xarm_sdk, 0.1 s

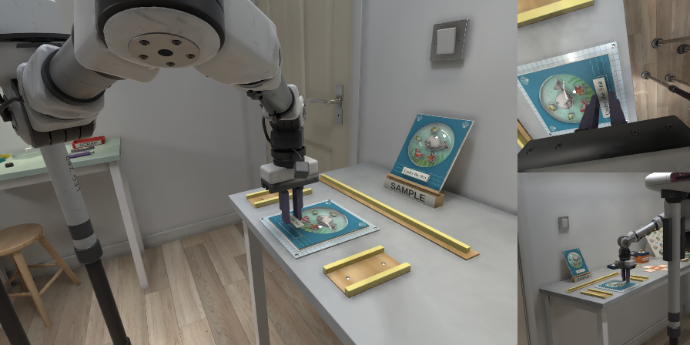R 626 77 44, 1 -1 -100, -93 -37 0, 17. Base. Camera 564 -495 357, 0 94 -34, 100 -3 -8
arm.set_servo_cartesian([626.3, 76.8, 44.4, -179.8, -0.5, -68.1])
arm.set_gripper_position(134)
base.move(0.0, 0.0, 0.0)

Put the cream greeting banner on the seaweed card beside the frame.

arm.set_servo_cartesian([621.7, 78.1, 37.5, -180.0, -0.3, -68.0])
arm.set_gripper_position(113)
base.move(-0.1, 0.0, 0.0)
